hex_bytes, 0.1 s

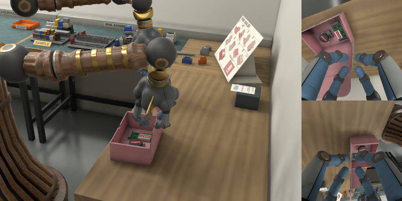R 23 600 957, -4 93 36, -51 -33 79, 30, tips 0 -25 179, 25 0 179, 0 25 179, -25 0 179. L 21 591 1291, 17 97 -17, -18 20 96, 30, tips 0 25 179, 25 0 179, 0 -25 179, -25 0 179. Base. Camera 1707, 1 49 87, 100 -2 0

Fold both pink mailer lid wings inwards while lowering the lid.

7EA80D85C7FF7F97EDD968008008008008008008008008008008008007E87FF85481180A82ED80800800800800800800800800800800800800800800800
